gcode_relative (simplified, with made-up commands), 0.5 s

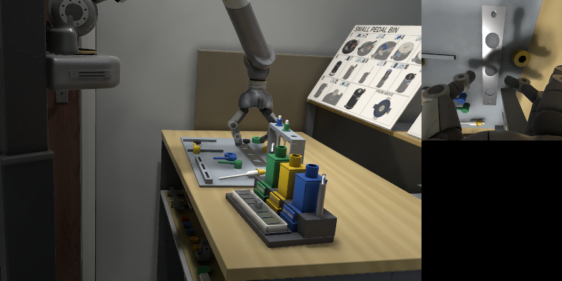R 631 -133 878, 0 0 -100, 86 -50 0, 60, tips 0 -48 173, 30 125 157, 0 36 163, -30 125 157. Base. Camera -450 -1146 1234, 64 73 -24, 76 -65 6

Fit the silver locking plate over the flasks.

G91 G1 X0.1 Y0.0 Z-2.2 A0.0 B0.0 C0.0 S43.9
M100 (thumb) 0.0 8.8 -5.0
M100 (middle) 0.0 -6.8 -1.2
M100 (ring) 0.0 -1.1 1.2
